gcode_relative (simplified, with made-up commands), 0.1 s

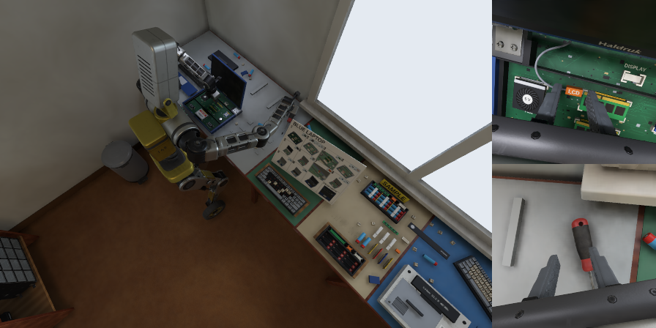R 684 -167 81, 42 19 -89, 41 -91 0, 44. L 390 242 32, 12 17 -98, 7 -98 -16, 36. Base. Camera -53 -726 1268, 23 34 -91, 79 -61 -2

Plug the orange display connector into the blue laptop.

T2 G91 G1 X0.0 Y0.0 Z0.0 A0.0 B0.0 C0.0 S5.2
